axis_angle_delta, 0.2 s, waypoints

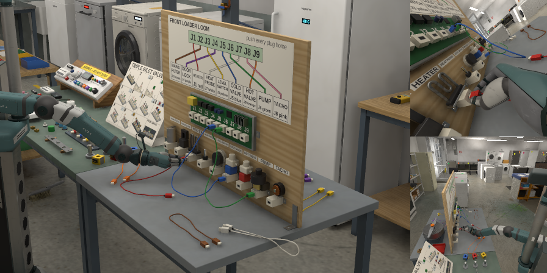R 96 877 77, -54 83 -16, 84 53 -7, 4, tips 13 33 124, 16 59 126, 6 45 63. Base. Camera 2442 1046 995, -94 -3 -33, -3 100 -1

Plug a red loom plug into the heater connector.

position: -0.3 0.4 0.0; rotation: 0.73 -0.53 -0.43 0.2; gripper: 0.0; thumb: 0.7 3.4 -1.6; index: 0.7 -3.5 -1.9; middle: 0.0 0.0 0.0
